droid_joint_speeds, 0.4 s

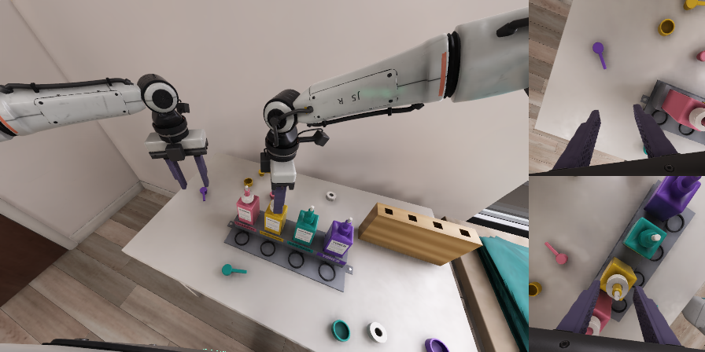R joints 117 3 -124 86 -57 63 149, 458 1 189, 0 0 -100, -99 -13 0, 54. L joints 102 47 -103 95 98 -85 -120, 491 250 198, 0 0 -100, 23 -97 0, 54. Torso joints 396. Base. Camera 151 8 587, 71 7 -71, 10 -100 0

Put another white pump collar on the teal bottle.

[0.27, 0.34, 0.02, 0.13, 0.12, 0.21, -0.29, 0.58, 0.00, -0.01, 0.00, 0.00, 0.00, 0.00, 0.00, 0.58, -0.002, 0.000, 0.000, 0.000]
